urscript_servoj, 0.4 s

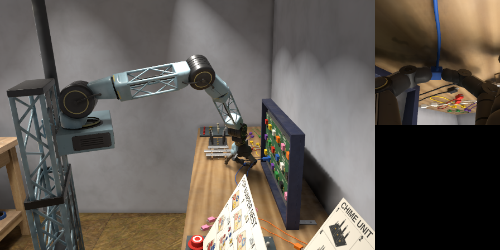R joints 6 77 29 75 -41 14 -90, 902 229 23, 31 30 -90, -57 82 7, 14, tips 0 -21 157, 30 109 168, 0 16 159, -30 102 173. Torso joints 749. Base. Camera 162 -1255 753, 25 93 -28, 96 -27 -5
servoj([0.1111, 1.3495, 0.4989, 1.3134, -0.7138, 0.2440, -1.5635])
rq_move(232)
set_thumb([0.000, -0.021, 0.157])
set_index([0.030, 0.109, 0.168])
set_middle([0.000, 0.016, 0.159])
set_ring([-0.030, 0.102, 0.173])
set_torso([0.749])
set_base([0.000, 0.000, 0.0000])

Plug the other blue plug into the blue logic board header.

servoj([0.0382, 1.1490, 0.2690, 1.5566, -0.6256, 0.0674, -1.3209])
rq_move(255)
set_thumb([0.000, -0.014, 0.155])
set_index([0.030, 0.100, 0.174])
set_middle([0.000, 0.004, 0.154])
set_ring([-0.030, 0.095, 0.176])
set_base([0.000, 0.000, 0.0002])
